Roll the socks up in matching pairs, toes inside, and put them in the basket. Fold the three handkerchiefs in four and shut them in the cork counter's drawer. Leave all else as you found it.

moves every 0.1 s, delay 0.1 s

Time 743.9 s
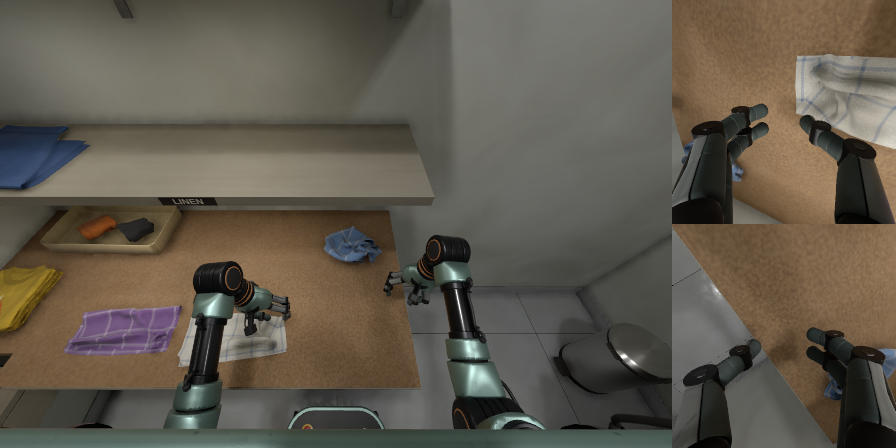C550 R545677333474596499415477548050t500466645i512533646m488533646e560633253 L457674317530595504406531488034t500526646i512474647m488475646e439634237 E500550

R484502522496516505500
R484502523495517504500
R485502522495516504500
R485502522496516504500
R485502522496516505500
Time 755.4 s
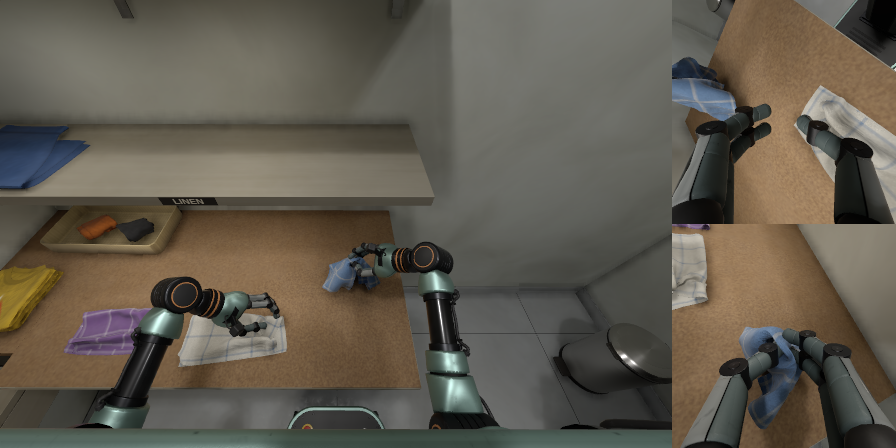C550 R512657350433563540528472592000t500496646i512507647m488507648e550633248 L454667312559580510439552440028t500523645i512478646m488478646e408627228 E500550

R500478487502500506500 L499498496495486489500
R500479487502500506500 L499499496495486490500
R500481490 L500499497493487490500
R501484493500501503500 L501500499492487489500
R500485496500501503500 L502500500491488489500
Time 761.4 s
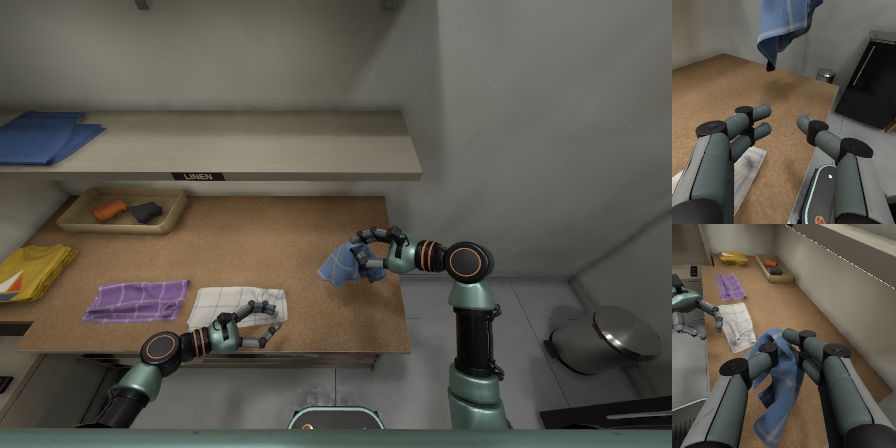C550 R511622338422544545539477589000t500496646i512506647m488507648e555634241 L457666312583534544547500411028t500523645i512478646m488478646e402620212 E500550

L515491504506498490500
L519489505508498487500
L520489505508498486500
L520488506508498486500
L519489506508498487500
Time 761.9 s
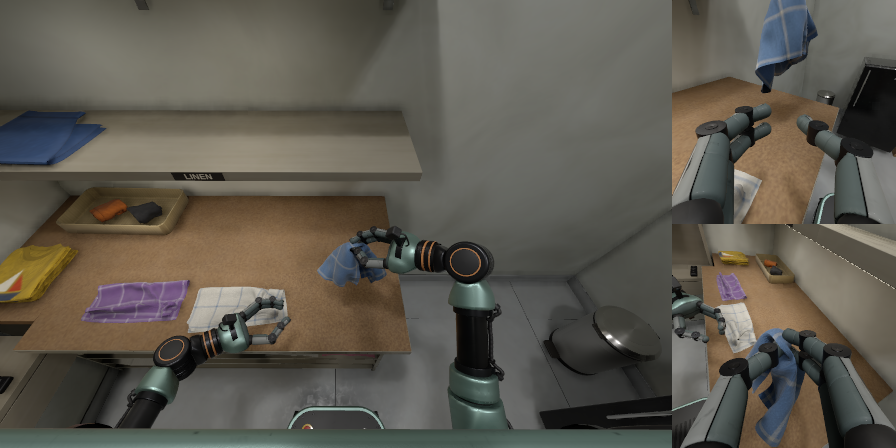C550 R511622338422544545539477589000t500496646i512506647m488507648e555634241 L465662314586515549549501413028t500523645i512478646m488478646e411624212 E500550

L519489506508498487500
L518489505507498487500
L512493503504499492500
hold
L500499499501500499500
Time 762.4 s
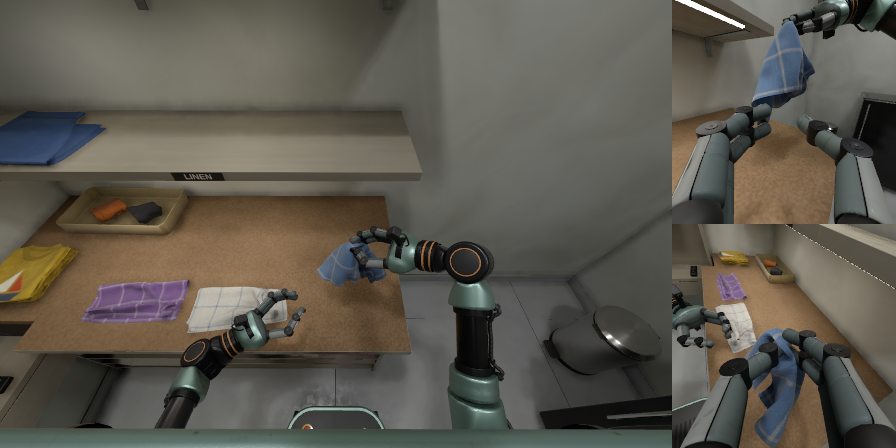C550 R511622338422544545539477589000t500496646i512506647m488507648e555634241 L473657318585490552552500415028t500523645i512478646m488478646e423629215 E500550

hold
L500499498500500500500
hold
hold
hold
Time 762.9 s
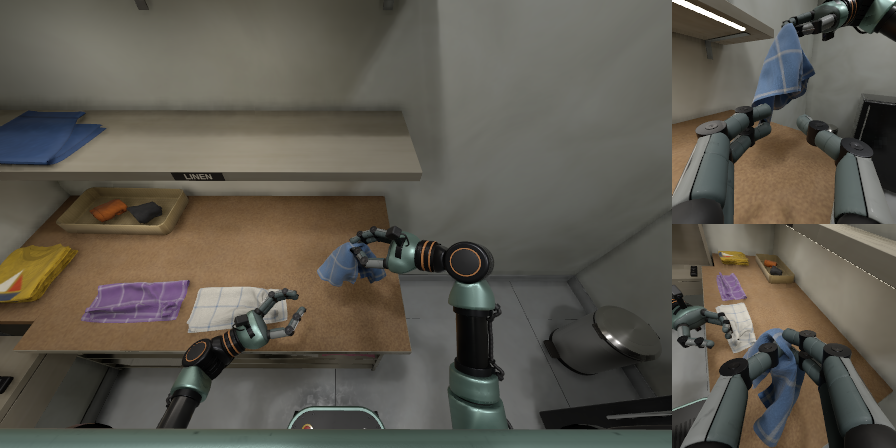C550 R511622338422544545539477589000t500496646i512506647m488507648e555634241 L473656318585489552552500415028t500523645i512478646m488478646e424629215 E500550

hold
hold
hold
hold
hold
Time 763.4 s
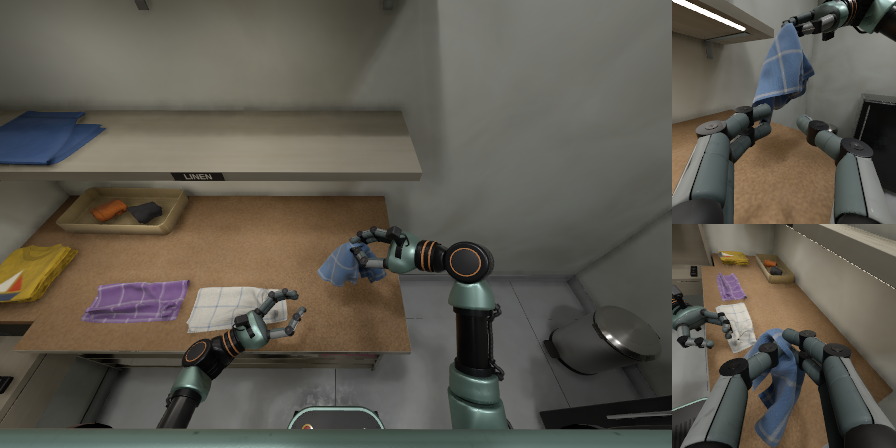C550 R511622338422544545539477589000t500496646i512506647m488507648e555634241 L473656317585489552552500415028t500523645i512478646m488478646e424629215 E500550

hold
hold
hold
hold
R505505504
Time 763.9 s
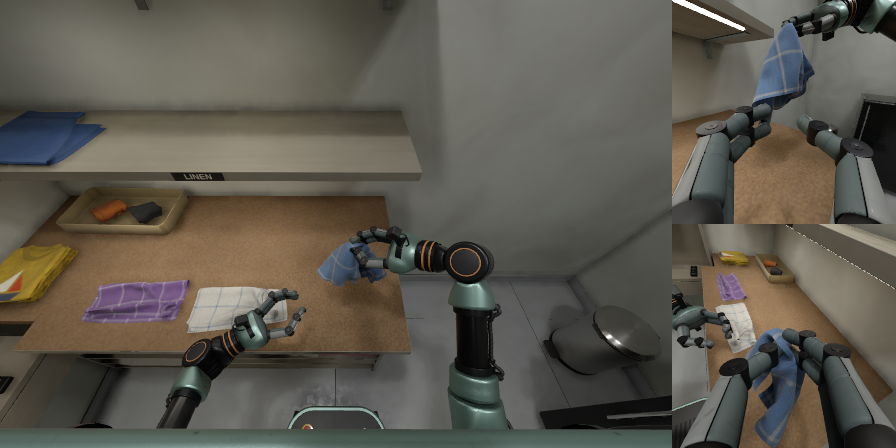C550 R511622338422544545539477589000t500496646i512506647m488507648e555634241 L473656317585489552552500415028t500523645i512478646m488478646e424629215 E500550

R510510510500501499500
R513513514
R513513514
R513513513500501500500
R512513512499502499500
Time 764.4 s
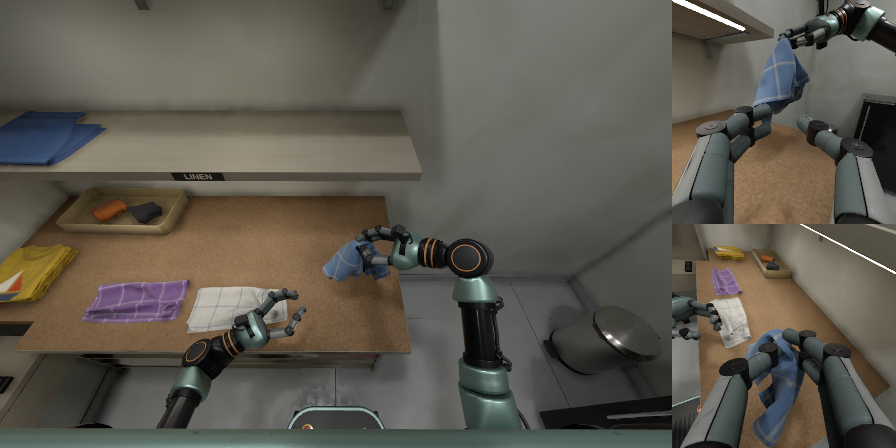C550 R516628343423545546539477589000t500496646i512506647m488507648e562634244 L473656317585490552552500415028t500523645i512478646m488478646e424629215 E500550

R512513512 L500499499
R512512512500501499500
R512513513
R512513513500501499500
R512512513
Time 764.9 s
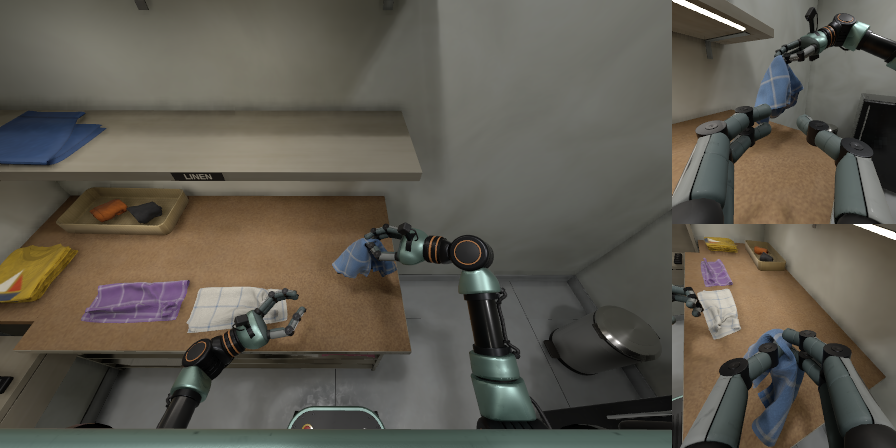C550 R522635350424546547541477588000t500496646i512506647m488507648e569633248 L473656318585490552552500415028t500523645i512478646m488478646e424629215 E500550

R511512511500501499500
R507513504500501499500
R503513496
R501513491500501500500
R501512491500501500500
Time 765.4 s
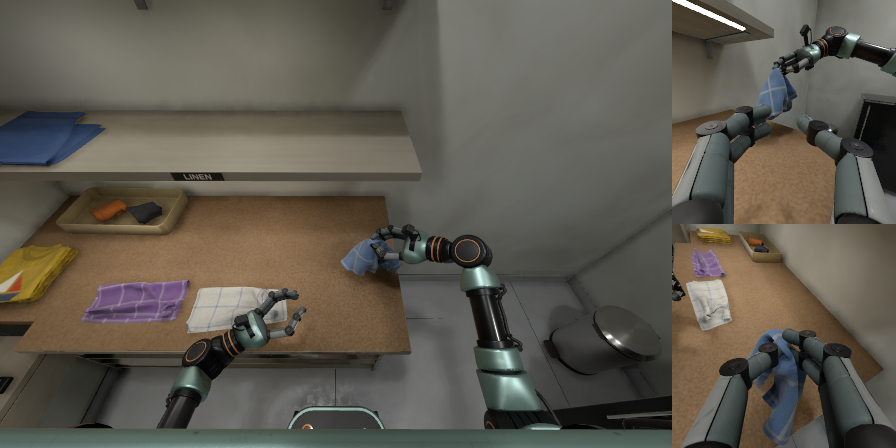C550 R526643354426547547542477588000t500496646i512506647m488507648e572632248 L473656317585490552552500415028t500523645i512478646m488478646e424629215 E500550

R501513491499501499500
R501512492
R500513492
R501512492500501500500
R501513491
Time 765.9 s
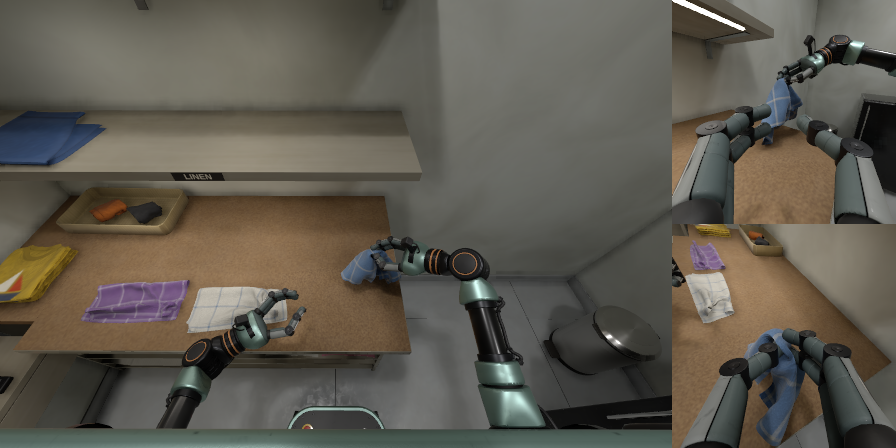C550 R527649350427548548542477588000t500496646i512506647m488507648e572633244 L473656318585489552552500415028t500523645i512478646m488478646e424629215 E500550

R501512491500501499500
R501513491
R500513491
R501513492
R501512492499501499500
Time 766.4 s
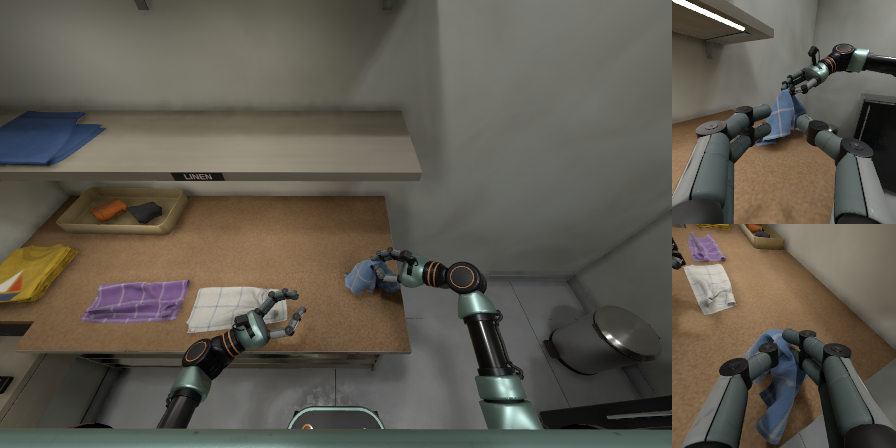C550 R527657346428549549543477587000t500496646i512506647m488507648e571633238 L473656318585489552552500415028t500523645i512478646m488478646e424629215 E500550

R501513491
R500512492
R500511496
R500509500500500499500
R501508503499500499500
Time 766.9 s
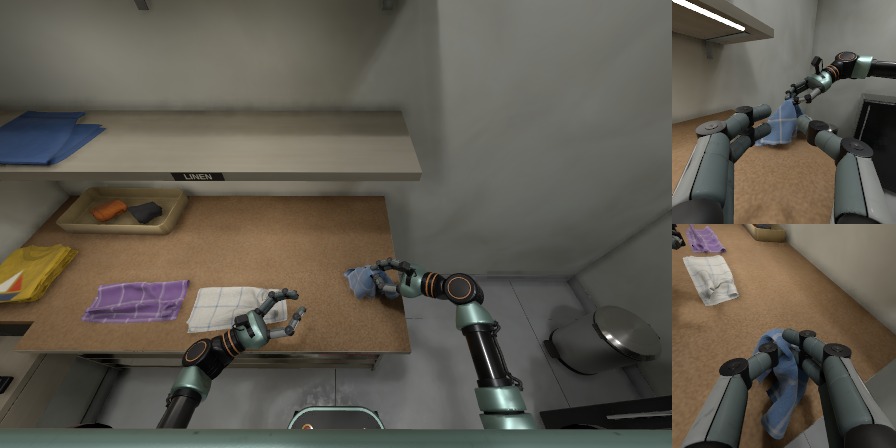C550 R528664343429550549544478587000t500496646i512506647m488507648e570633235 L473656318585489552552500415028t500523645i512478646m488478646e424629215 E500550

R501509503499500499500
R500508503
R500508502500500499500
R500508503499500498500
R501508503
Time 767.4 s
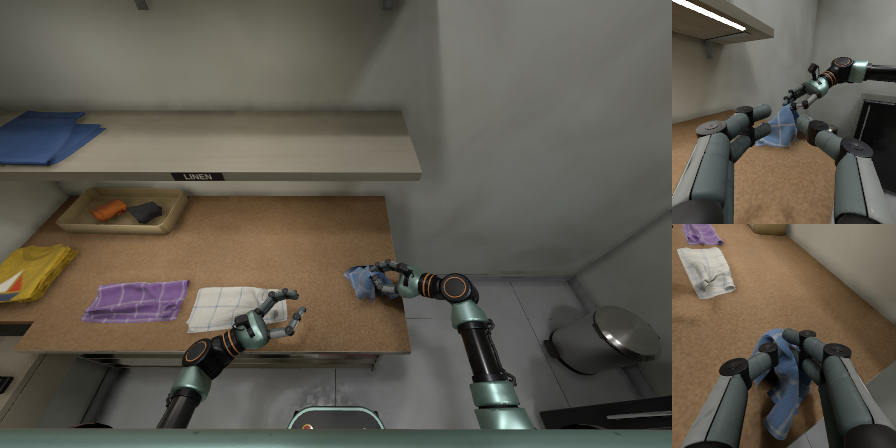C550 R528669345429552548543478587000t500496646i512506647m488507648e569633238 L473656318585489552552500415028t500523645i512478646m488478646e424629215 E500550

R500508506
R500508508500501499500
R500507509
R500507509500501500500
R500508509499501500500
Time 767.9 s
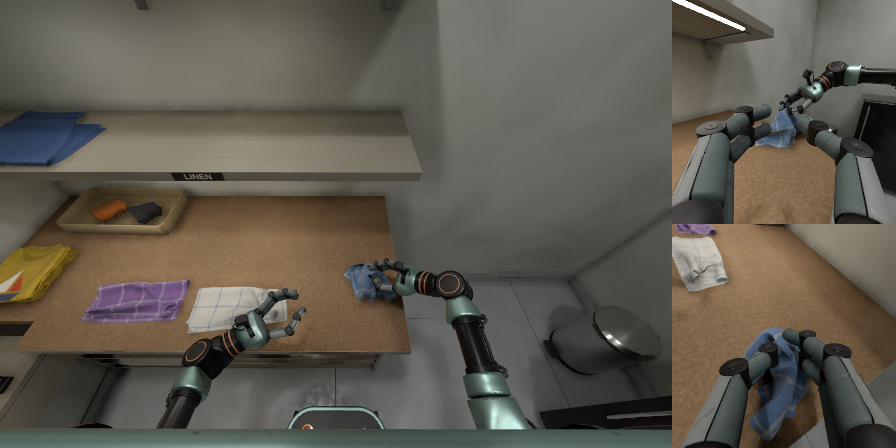C550 R528673349431554548544478587000t500496646i512506647m488507648e568634241 L473656318585490552552500415028t500523645i512478646m488478646e424629215 E500550

R500507509
R501508509500501499500
R501508509
R500508509500501499500
R500507509
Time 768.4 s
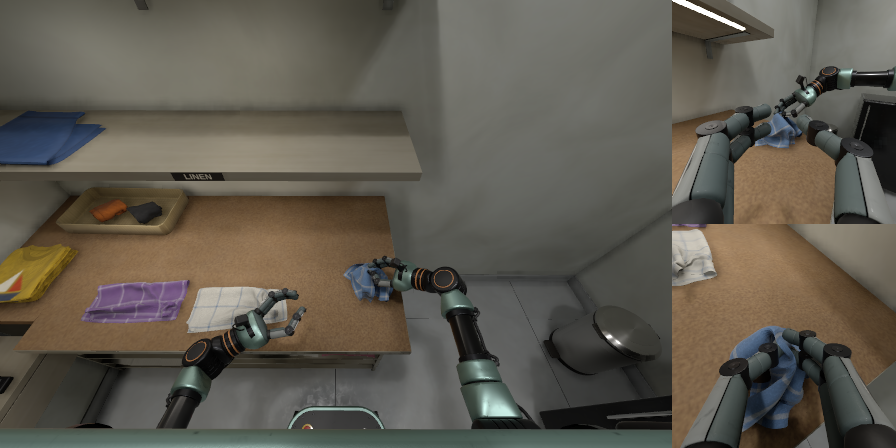C550 R528678354432554549545478587000t500496646i512506647m488507648e566633247 L473656318585490552552500415028t500523645i512478646m488478646e424629215 E500550

R500507509499501499500
R500507510
R500507510500502500500
R500508509
R500508509500501499500
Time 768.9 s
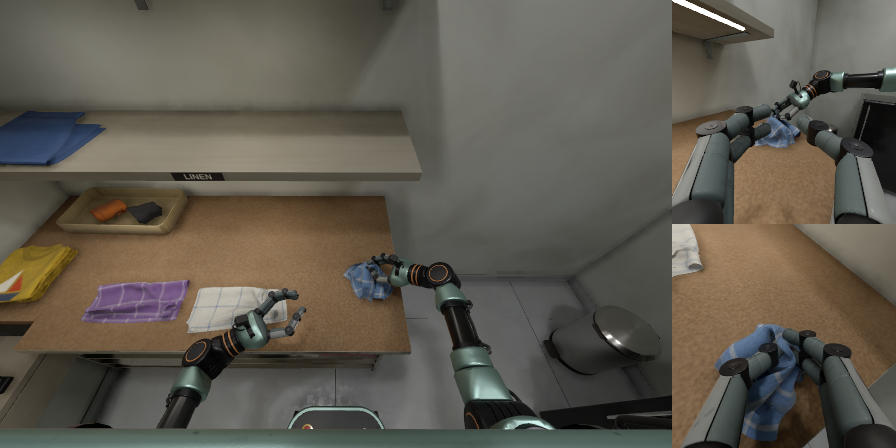C550 R528683360433555550547479586000t500496646i512506647m488507648e565632254 L473656317585490552552500415028t500523645i512478646m488478646e424629215 E500550

R501508509
R501507510500501499500
R500508509
R500507509499501499500
R500508509
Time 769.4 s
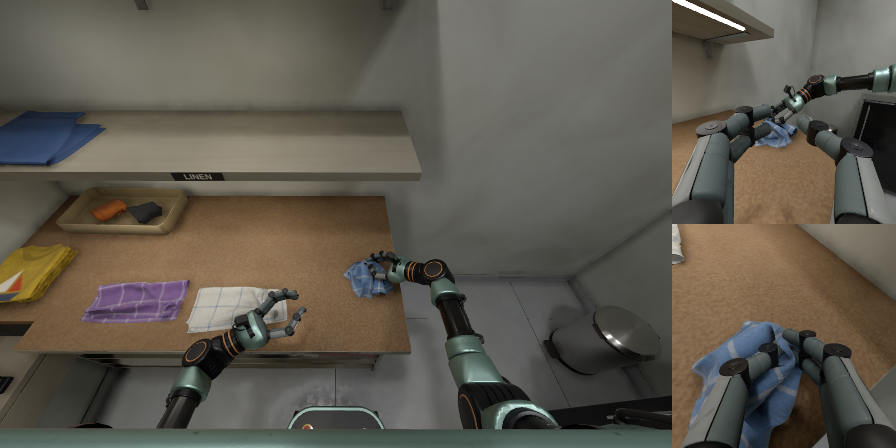C550 R528687365434556550547478585000t500496646i512506647m488507648e564631259 L473656317585490552552500415028t500523645i512478646m488478646e424629215 E500550

R500507510500501499500
R500507509500501500500
R500505508499502500500
R500503508499502499500
R500501504500501499500
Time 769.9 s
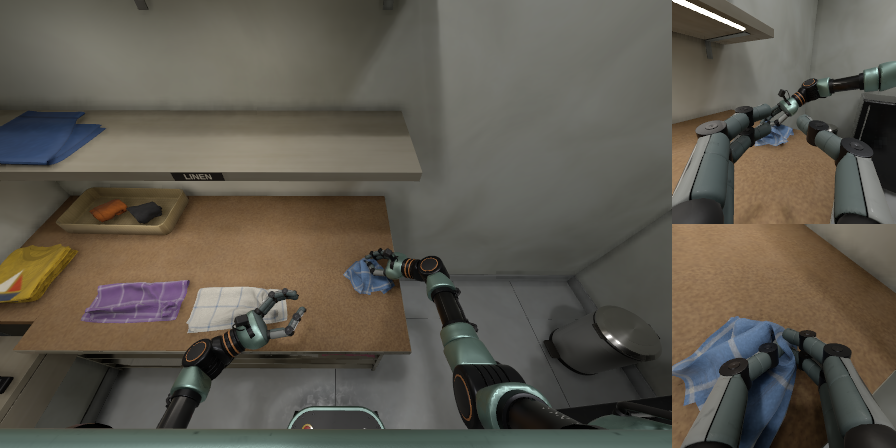C550 R528691370436557551549479585000t500496646i512506647m488507648e562629267 L473656317585490552552500415028t500523645i512478646m488478646e424629215 E500550

hold
hold
hold
R501501503500501500500
R500501507
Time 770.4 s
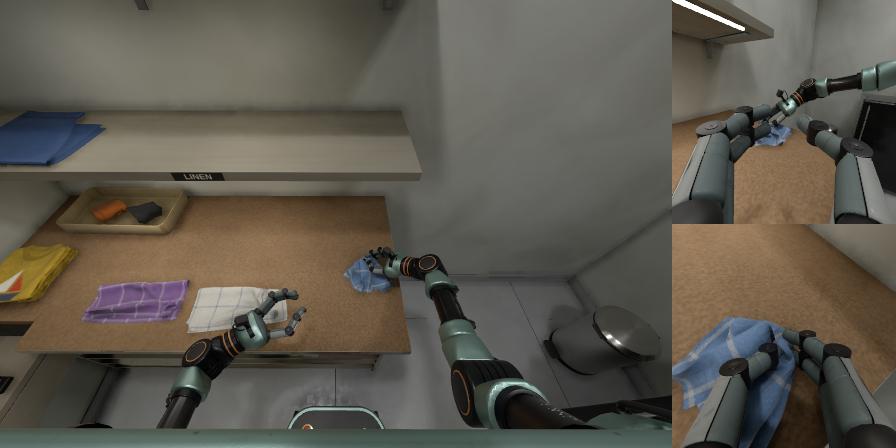C550 R528691371437558552549479584000t500496646i512506647m488507648e562629267 L473656317585489552552500415028t500523645i512478646m488478646e424629215 E500550

R500501509500502499500
R500502508
hold
R500499501
hold
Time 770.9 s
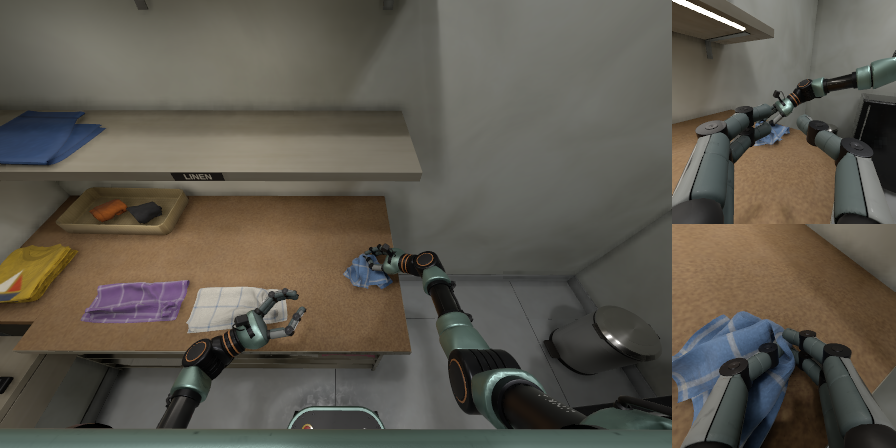C550 R528692375438558553551479583000t500496646i512506647m488507648e562627271 L473656317585489552552500415028t500523645i512478646m488478646e424629215 E500550

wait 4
R501500500
hold
hold
hold
R500498499499500500500t500522486i500483491m500480490
R501498499499500499500t500504494i500498496m500496495
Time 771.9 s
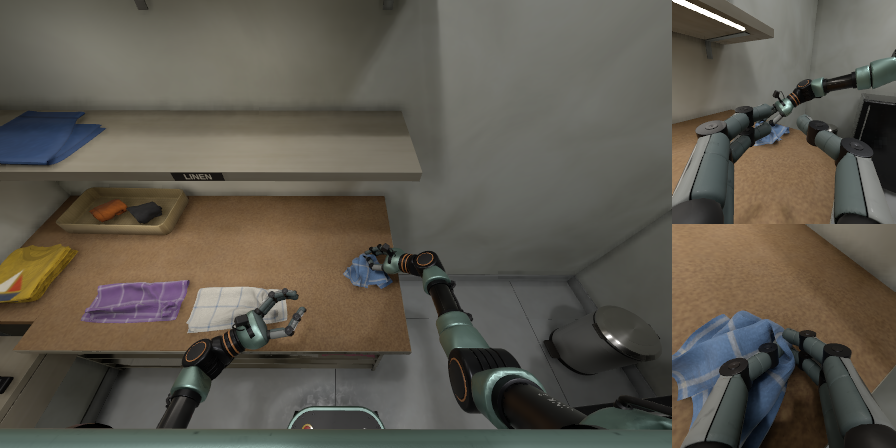C550 R529692375438558553551479583000t500496646i512506647m488507648e562627271 L473656317585489552552500415028t500523645i512478646m488478646e424629215 E500550

Rt500483499i500515499m500515498
Rt500477500i500520500m500522499
R500498499499500499500t500473501i500522501m500524500
R501497499t500485501i500512501m500513501
Rt500491500m500504500
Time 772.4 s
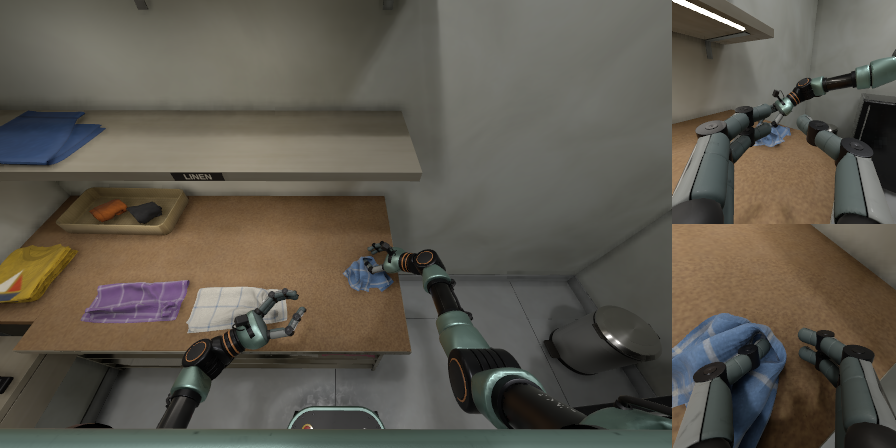C550 R529692375439560552551479584037t500473645i512526646m488527646e562627271 L473656317585489552552500415028t500523645i512478646m488478646e424629215 E500550

R501498498i500501500
R501498498499500499500m500499500
Rt500499500
hold
Rt500501500
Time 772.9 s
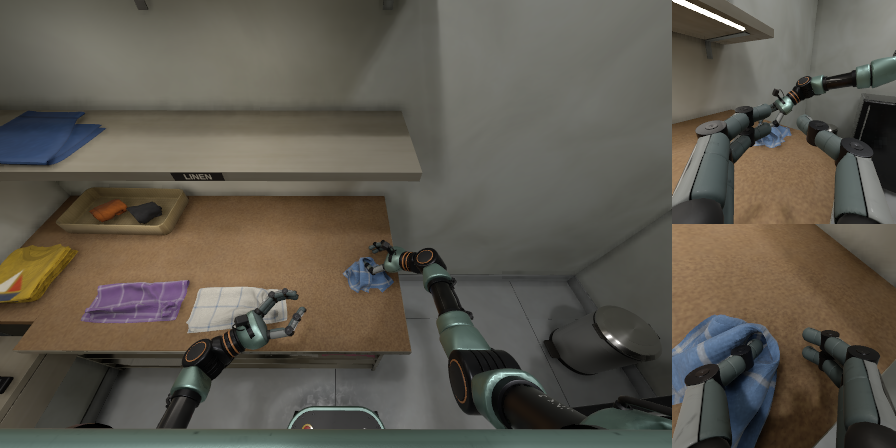C550 R529692375440562551550480584043t500469645i512528646m488528646e562627271 L473656317585489552552500415028t500523645i512478646m488478646e424629215 E500550

hold
Rt500502500
R500498499
R502493498499499497500
R504489497497498495500t500501501
R504486496497498494500
R505486496497498493500t500501500
R505487496496497493500
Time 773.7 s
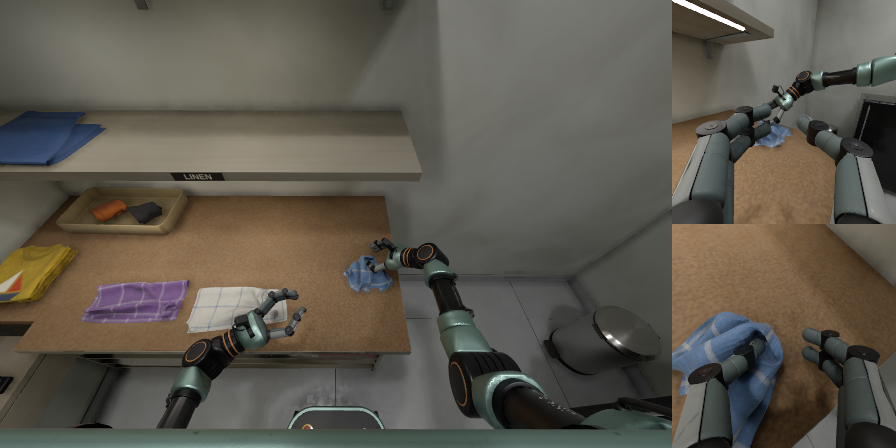C550 R531687374443567547547479586041t500470646i512528646m488528646e562628269 L473656317585489552552500415028t500523645i512478646m488478646e424629215 E500550

R505486496496497494500
R505486496497498494500
R505487495497497493500
R506490490497493492500
R508492485497490490500
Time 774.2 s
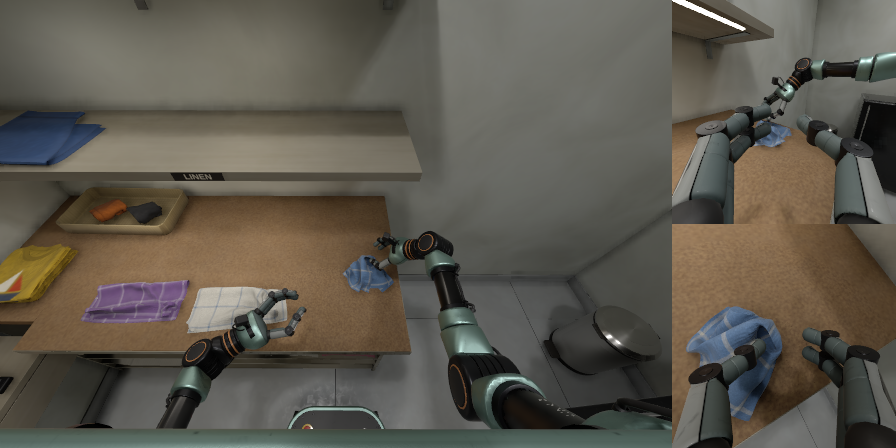C550 R534681372450577540540479589040t500471645i512528646m488528646e561628269 L473656317585489552552500415028t500523645i512478646m488478646e424629215 E500550

R509495481497488489500
R509495481498487489500
R509495480498486488500
R509495481498487488500
R508495481497487488500
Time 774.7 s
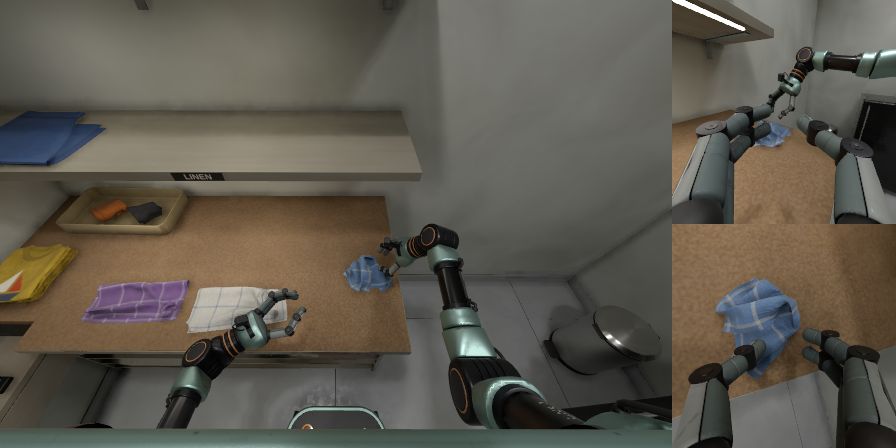C550 R539679362459588526514478596040t500471645i512528646m488528646e561629267 L473656317585489552552500415028t500523645i512478646m488478646e424629215 E500550

R508495481497487489500
R508495481497487489500
R508496482498489489500
R505497488499493493500
hold
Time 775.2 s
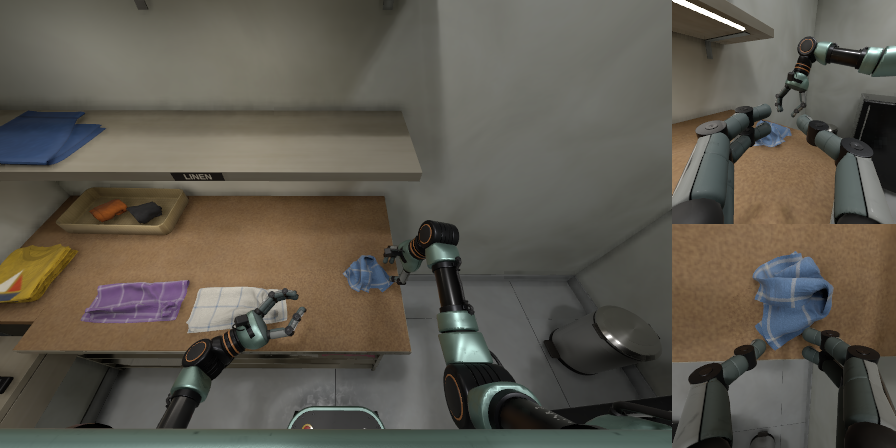C550 R543677353472595515491481598040t500471645i512528646m488528646e559630265 L473656317585489552552500415028t500523645i512478646m488478646e424629215 E500550

R500499499
hold
L500500500499500501500t500505500i500495500m500495500
L496502503495499506500
L493505506491499512500
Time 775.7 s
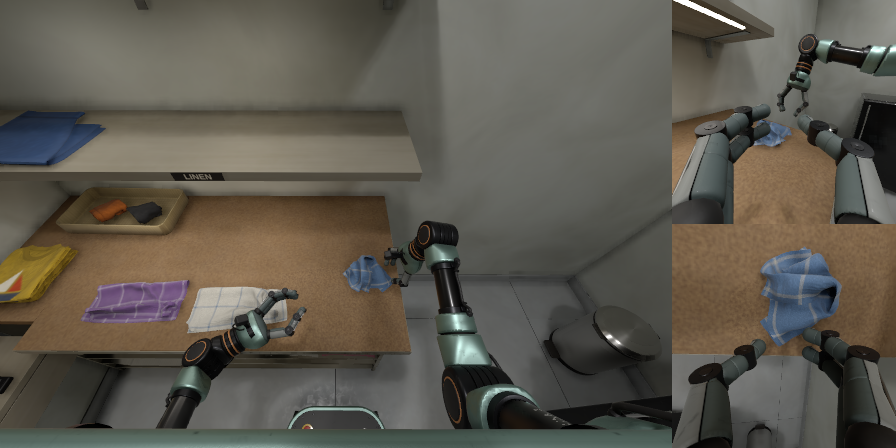C550 R543677352474595514488482598040t500471645i512528646m488528646e558630265 L473657318585491552552500415032t500525645i512476647m488476646e424629215 E500550

L491506508489499516500
L491506509489498516500
L492506510489498516500
R501499499 L492506509489498516500
L492506510489498516500
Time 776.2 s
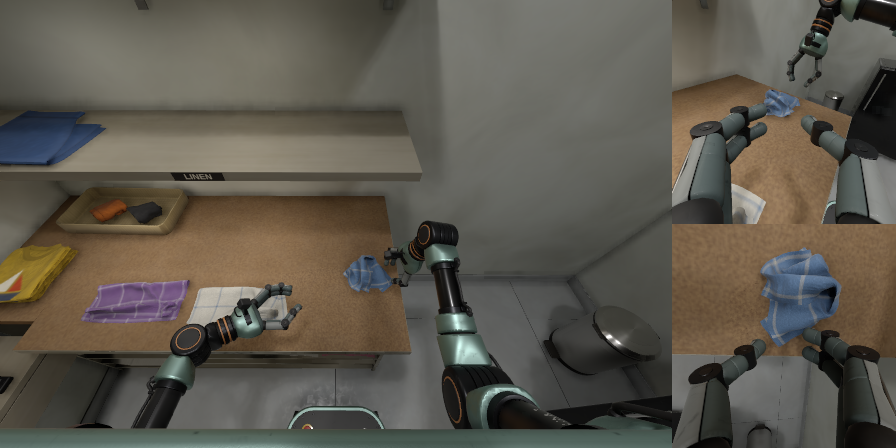C550 R543677352474595514488482598040t500471645i512528646m488528646e558630265 L468661323580528552555498417037t500528645i512473647m488473646e417627215 E500550

L492506509489498516500
L492506509489498516500
L492507510489498516500
L492507510489498516500
L492506510489498516500
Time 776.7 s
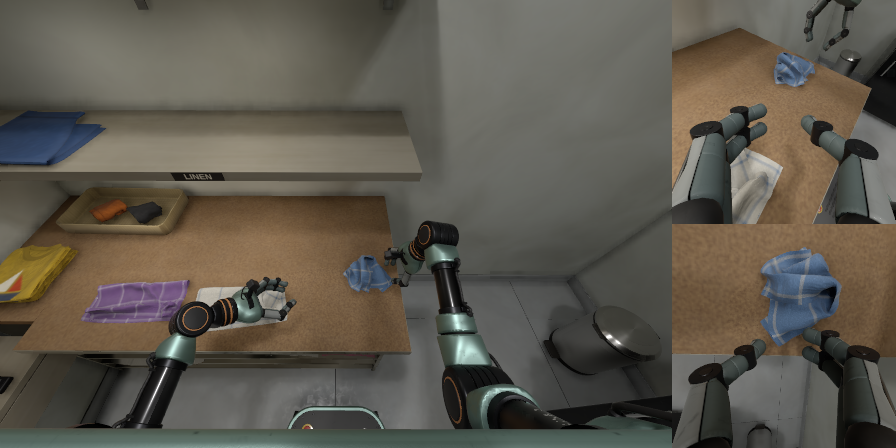C550 R543677352474595514488482598040t500471645i512528646m488528646e558630265 L464666328568556547558498419038t500528645i512473647m488473646e417629220 E500550

L492506510489498516500
L492507510488498516500
L493507509488498516500
L493507509489498516500
L493507510489499516500
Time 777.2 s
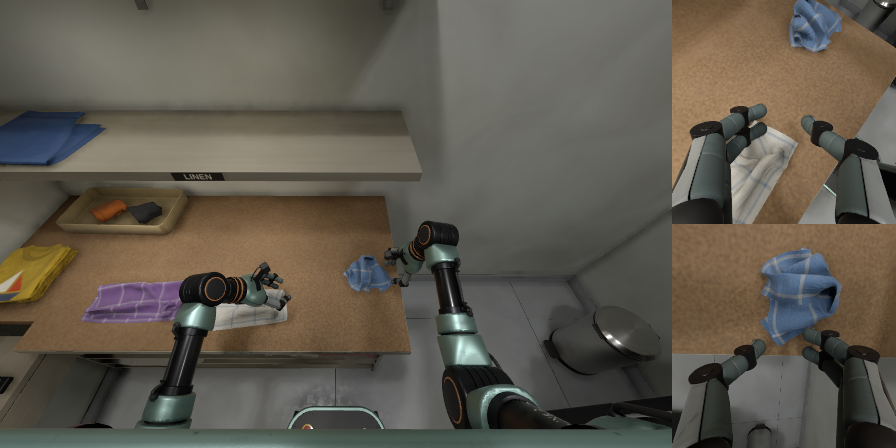C550 R543677352474595514488482598040t500471645i512528646m488528646e558630264 L460670333547581535561499421038t500528645i512473647m488473646e427633232 E500550

L493507510489499516500
L493507510489498516500
L493507510489498516500
L493507510489498517500
L492508510489499517500
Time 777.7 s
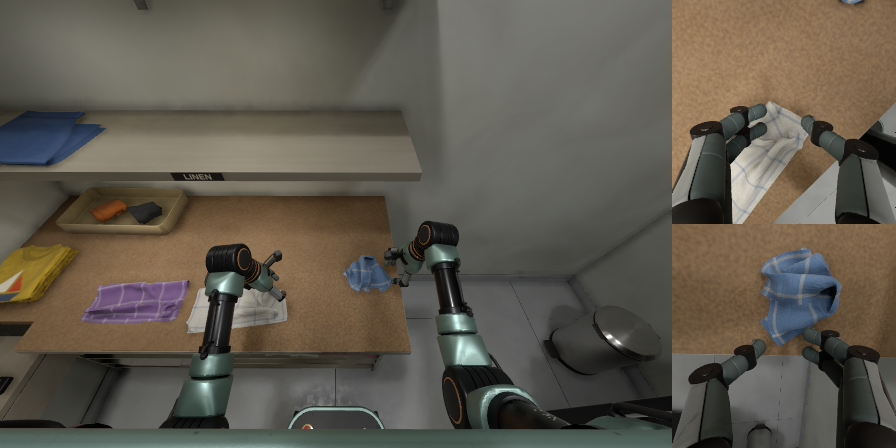C550 R543677352474595514488482598040t500471645i512528646m488528646e558630264 L455675339518597516564501423038t500528645i512473647m488473646e445633251 E500550

L493508510489499516500
L493506510490498514500
L496503506494499510500
hold
hold
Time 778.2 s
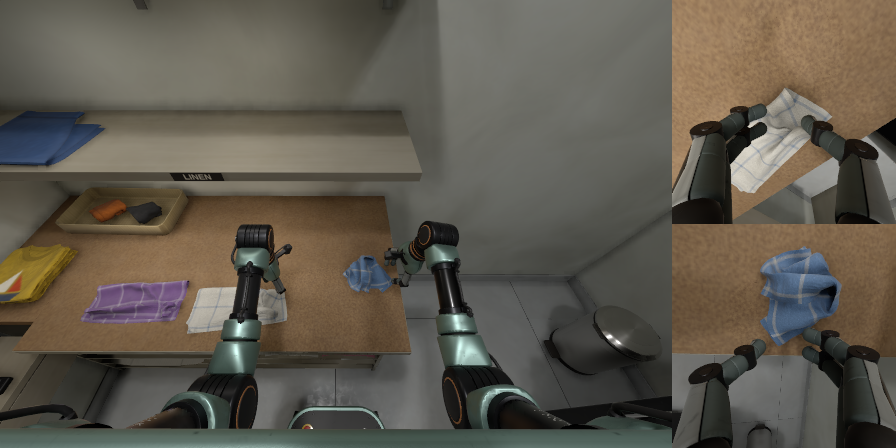C550 R543677352473595514488482598040t500471645i512528646m488528646e558630264 L452678342498600503565504424038t500528645i512473647m488473646e451630261 E500550

L499499498
B500500499
B500500492
B500500479
B500500464
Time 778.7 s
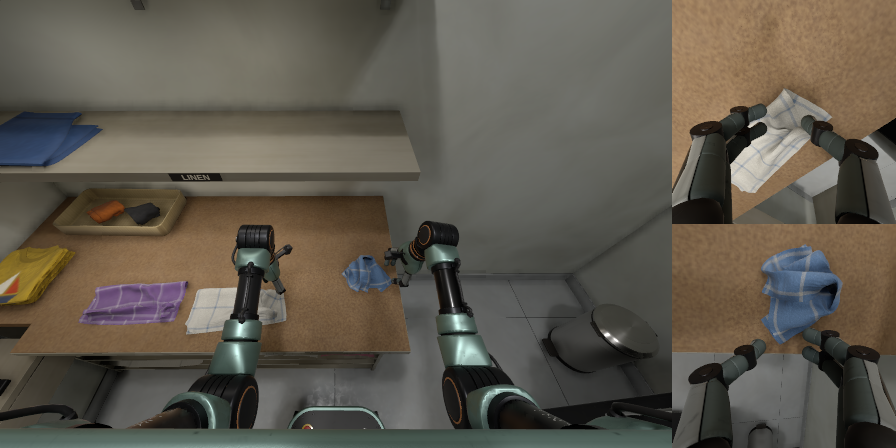C550 R543677352474595514488482598040t500471645i512528646m488528646e558630265 L452678343498600503565504424038t500528645i512473647m488473646e452630261 E500550

B500500450
B500500438
B499500430
B499500427
B500500424
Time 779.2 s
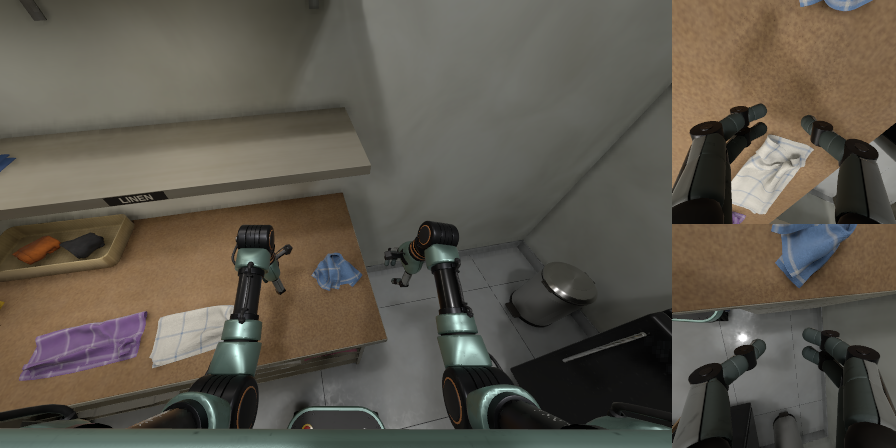C550 R543677352473595514488482598040t500471645i512528646m488528646e557630266 L451678342497600503565504424038t500528645i512473647m488473646e450630260 E500550

B500500427
B500500434
B500500443
B500500455
B500500468
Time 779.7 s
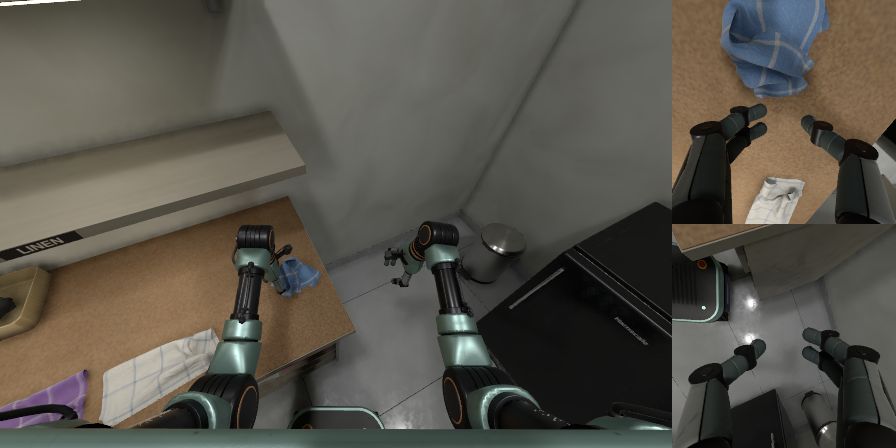C550 R543677352473595514488482598040t500471645i512528646m488528646e558630264 L451678342497600503565504424038t500528645i512473647m488473646e451630261 E500550

B500500483
hold
hold
B500500500
B500500492
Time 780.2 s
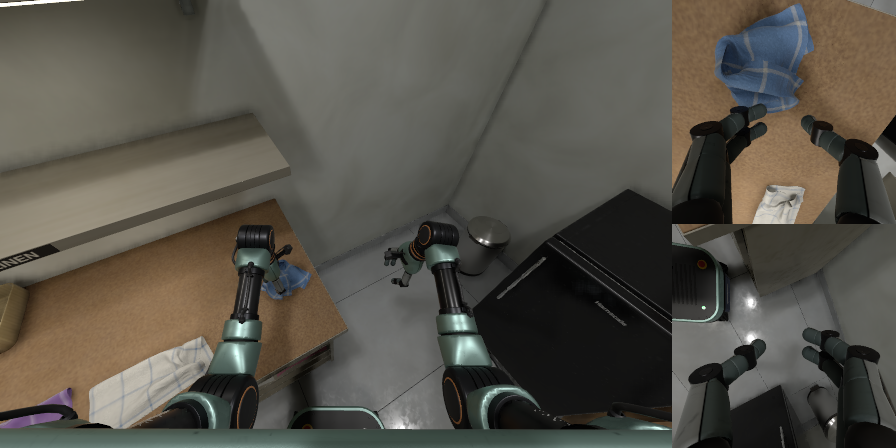C550 R543677352473595514488482598040t500471645i512528646m488528646e558630264 L452678343497600503565504424038t500528645i512473647m488473646e452630262 E500550

B500500477
B500500461
B500500455
B500500461
B500500477
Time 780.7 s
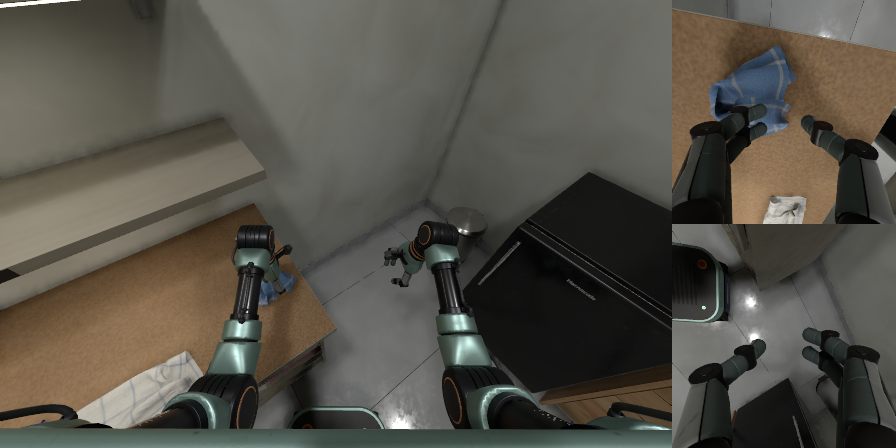C550 R543677352473595514488482598040t500471645i512528646m488528646e558630264 L451678342497600503565504424038t500528645i512473647m488473646e451630261 E500550

hold
hold
hold
hold
hold
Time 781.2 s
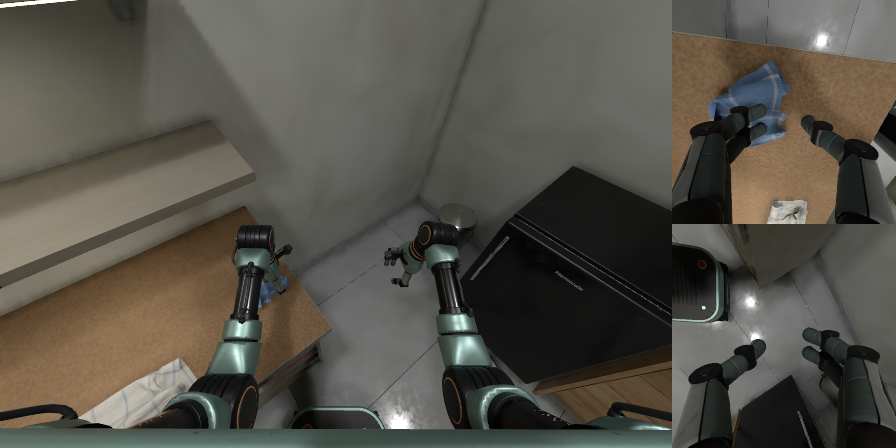C550 R543677352474595514488482598040t500471645i512528646m488528646e558630264 L452678343498600503565504424038t500528645i512473647m488473646e452630262 E500550

L495503498502499502500
L489508496503497503500
L486510495504496504500
L485509496505496504500
L485510496505497504500
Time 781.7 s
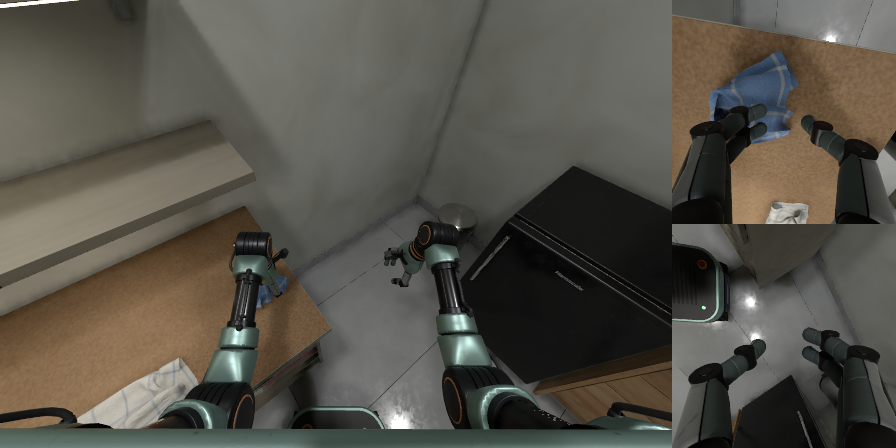C550 R543677352473595514488482598040t500471645i512528646m488528646e558630264 L446682341492599508568511427038t500528645i512473647m488473646e450631257 E500550

L486510496504497504500
L487511496504496504500
L487510497504497504500
L491509498503498503500
L495507500
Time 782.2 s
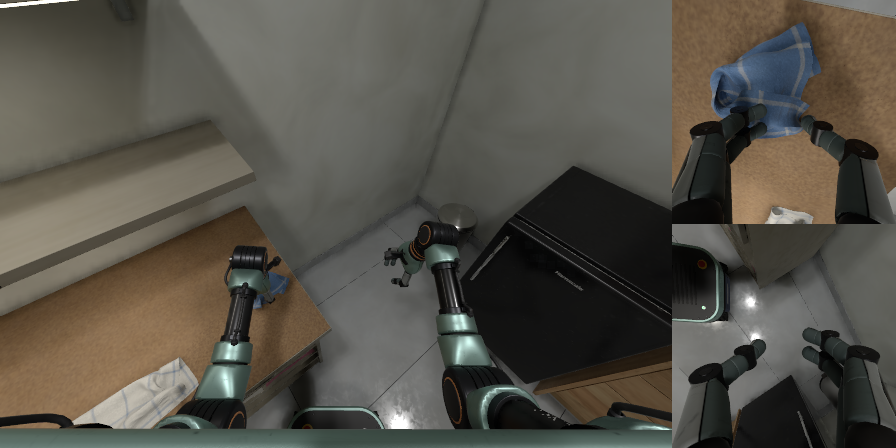C550 R543677352473595514488482598040t500471645i512528646m488528646e558630264 L440687340486598514570520432038t500528645i512473647m488473646e448632253 E500550

L497506500
L498506501
L499506500
L498506500
L498506501
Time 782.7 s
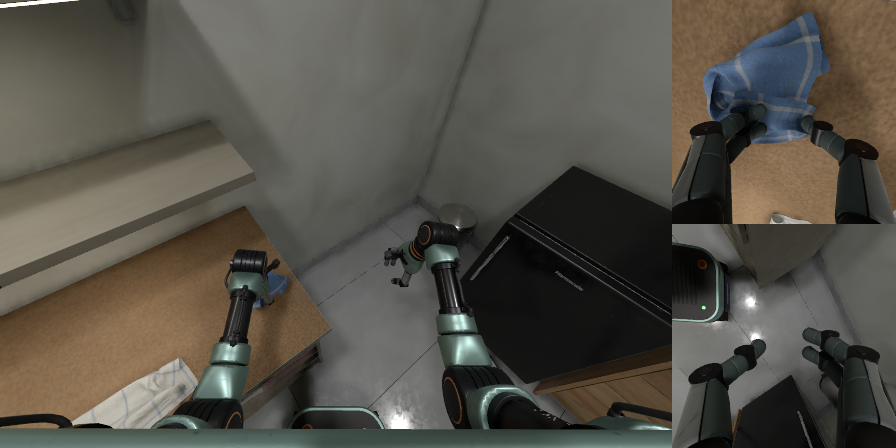C550 R543677352473595514488482598040t500471645i512528646m488528646e558630264 L438692341485598514571521432038t500528645i512473647m488473646e446633253 E500550

L498506501
L499504500
L499503499
L499503499
L500503499
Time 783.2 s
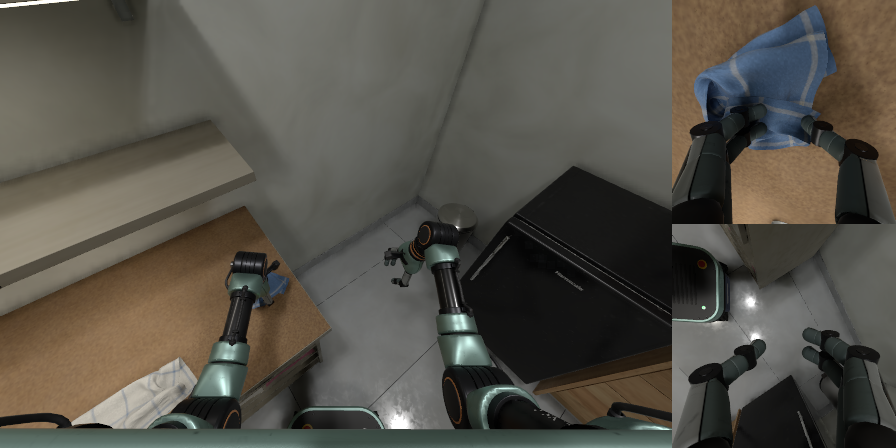C550 R543677352473595514488482598040t500471645i512528646m488528646e558630264 L438694342485598514571521432038t500528645i512473646m488473646e445633253 E500550

hold
hold
hold
L502501497t500501501
L504501495499499499500t500502501
L506501494499498499500
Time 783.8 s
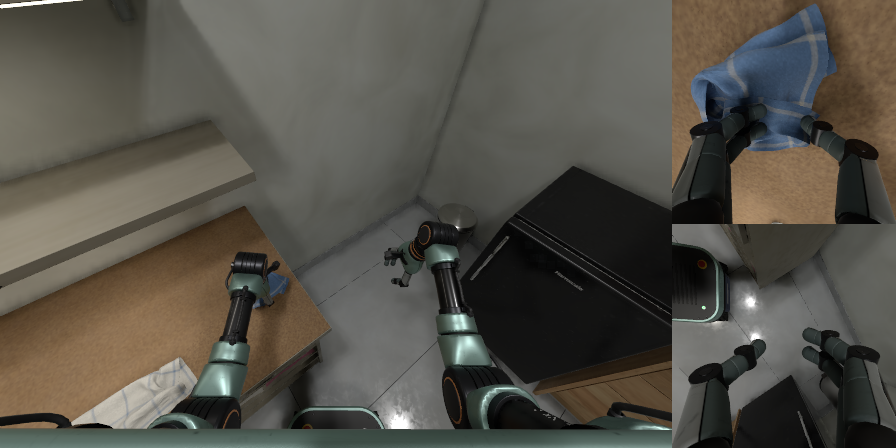C550 R543677352473595514488482598040t500471645i512528646m488528646e558630264 L438695341485598514571521432036t500527645i512473646m488473646e445633253 E500550

L506500493
L506500493500499499500t500505501
L506501493499499499500
L507501493499498499500
L507501493t500505501
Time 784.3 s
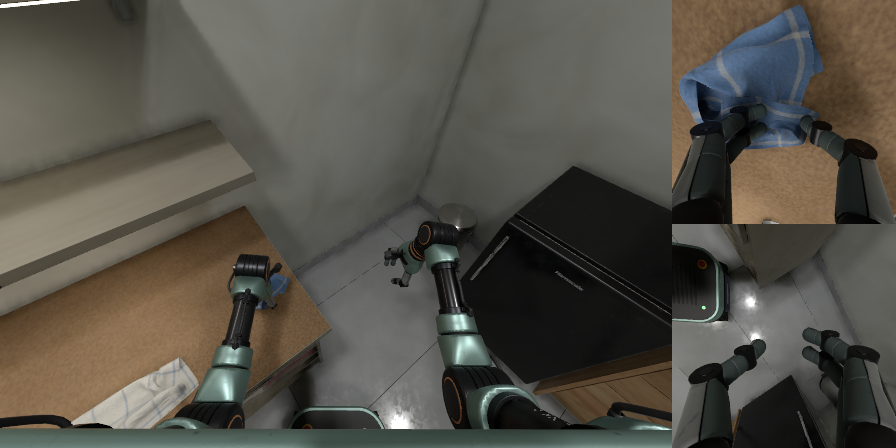C550 R543677352473595514488482598040t500471645i512528646m488528646e558630264 L441695339486598513572519434036t500527645i512473646m488473646e447633252 E500550

L506501492499499499500
L506501492499499499500
L506501493499498499500
L507501493t500505501
L506501493499499499500
